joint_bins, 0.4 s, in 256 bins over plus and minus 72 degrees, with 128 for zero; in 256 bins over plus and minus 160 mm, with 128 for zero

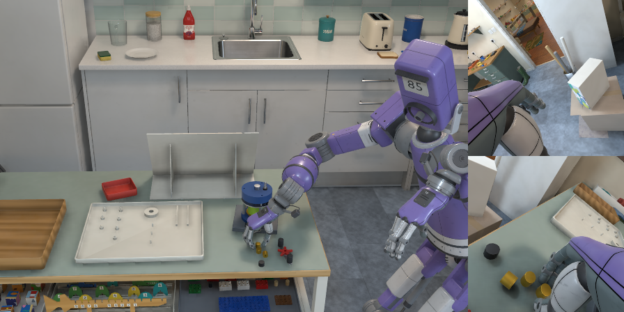R joints 73 44 -69 103 26 -69 65, 544 -170 14, 0 -1 -100, 100 -7 0, 22, tips 15 29 124, 24 65 125, 7 66 125, -11 42 58. L joints 49 86 23 127 84 -108 49, 361 385 397, 0 0 -100, -94 -34 0, 96, tips 15 12 123, 21 -106 124, 4 -106 125, -13 -107 122. Torso joints 435. Base. Camera 1018 1305 1169, -22 -86 -47, -97 24 2

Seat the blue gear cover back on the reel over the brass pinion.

128 128 128 128 128 128 128 116 128 125 129 128 132 128 128 128 129 129 127 132 128 128 128 128 128 128 128 255 128 128 128 128 128 128 128 128 128 128 128 128 128 128 128 128
